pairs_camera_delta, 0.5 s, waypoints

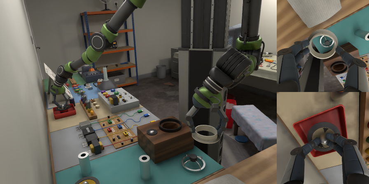R -507 93 1325, 11 93 36, 97 -17 15, 13, tips 0 -15 145, 12 16 146, -12 16 146. L 230 127 679, 7 94 35, -99 3 14, 67, tips 0 42 145, 12 -42 147, -12 -42 147. Base. Camera 1327, -7 -94 -35

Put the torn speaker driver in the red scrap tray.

R: position x=+0 y=-22 z=-9 rotation rx=+0.0 ry=+0.0 rz=-0.1 grip=+29 thumb thumb_x=+0 thumb_y=-16 thumb_z=+0 index index_x=+0 index_y=+14 index_z=+1 middle middle_x=+0 middle_y=+11 middle_z=+1 | L: position x=+0 y=+0 z=+0 grip=-14 thumb thumb_x=+0 thumb_y=-14 thumb_z=-2 index index_x=+0 index_y=+13 index_z=-1 middle middle_x=+0 middle_y=+13 middle_z=-1 | base forward=+0 left=+0 turn_left=+0.0
